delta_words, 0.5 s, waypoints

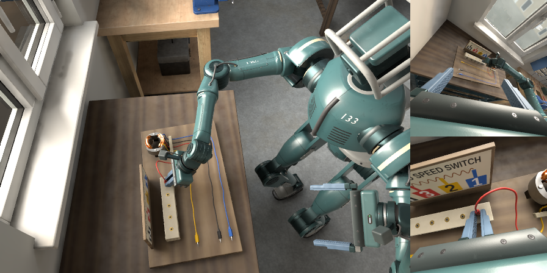R -173 995 443, -56 82 -9, -16 0 99, 10. L 222 701 223, -85 48 22, -1 -43 90, 110. Base. Camera 1062, -4 85 53, 100 5 0

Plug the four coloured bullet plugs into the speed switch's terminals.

R right 8 up 6 tipnear 1 cw 1 open 16 L right 0 B500500500
